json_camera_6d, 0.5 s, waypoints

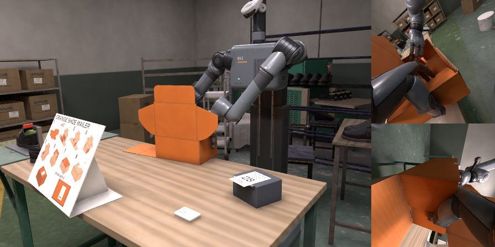R -103 90 1483, -37 74 -57, 88 7 -48, 0, tips 17 38 123, 24 54 124, 6 51 125, -13 50 120. L 88 103 1403, 4 98 22, 85 8 -53, 77, tips 17 0 123, 28 -93 125, 6 -94 125, -17 -93 121. Base. Camera 1239, -4 -98 -21
{"right": {"position": [-0.103, 0.090, 1.483], "rotation": [0.309, 0.673, 0.672, 0.877, 0.072, -0.475], "gripper": 0.000, "thumb": [0.017, 0.038, 0.123], "index": [0.024, 0.054, 0.124], "middle": [0.006, 0.051, 0.125], "ring": [-0.013, 0.050, 0.120]}, "left": {"position": [0.088, 0.103, 1.403], "rotation": [0.532, -0.205, 0.822, 0.846, 0.083, -0.527], "gripper": 0.077, "thumb": [0.017, 0.000, 0.123], "index": [0.028, -0.093, 0.125], "middle": [0.006, -0.094, 0.125], "ring": [-0.017, -0.093, 0.121]}, "base": [0.000, 0.000, 0.000]}

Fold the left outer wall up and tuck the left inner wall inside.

{"right": {"position": [-0.105, 0.095, 1.484], "rotation": [0.308, 0.680, 0.665, 0.879, 0.065, -0.473], "gripper": 0.000, "thumb": [0.018, 0.050, 0.119], "index": [0.024, 0.048, 0.122], "middle": [0.006, 0.046, 0.122], "ring": [-0.013, 0.048, 0.119]}, "left": {"position": [0.090, 0.115, 1.400], "rotation": [0.532, -0.208, 0.821, 0.843, 0.043, -0.536], "gripper": 0.064, "thumb": [0.017, -0.009, 0.124], "index": [0.028, -0.088, 0.125], "middle": [0.006, -0.090, 0.125], "ring": [-0.017, -0.088, 0.121]}, "base": [0.000, 0.000, 0.000]}
